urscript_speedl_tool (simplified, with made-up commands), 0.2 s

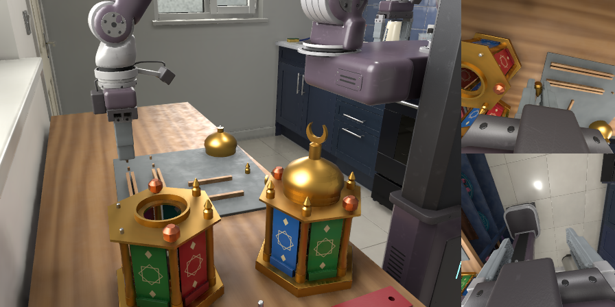R 506 136 1222, 0 100 0, 92 0 39, 94. L -194 262 636, -1 100 1, -33 -1 94, 14. Base. Camera 464, 0 39 92, 100 0 0

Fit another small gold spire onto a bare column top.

right: speedl(in_tool([-0.002, -0.001, -0.001, 0.00, 0.00, 0.00]), a=5)
right: rq_move(0)
left: speedl(in_tool([0.060, -0.234, 0.001, 0.00, 0.00, 0.00]), a=5)
left: rq_move(255)
set_base([0.000, 0.000, 0.00])
